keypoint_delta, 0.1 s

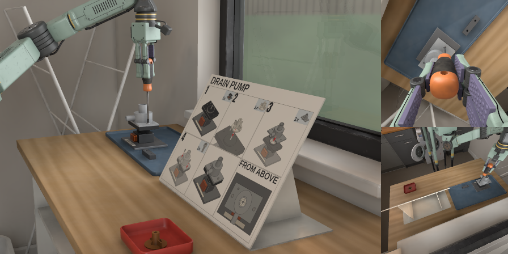R -133 158 1481, 1 100 1, -48 1 -88, 31. Base. Camera 403, 0 22 98, 100 0 0

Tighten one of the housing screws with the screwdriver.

R502502500490500467506500533 B500500500
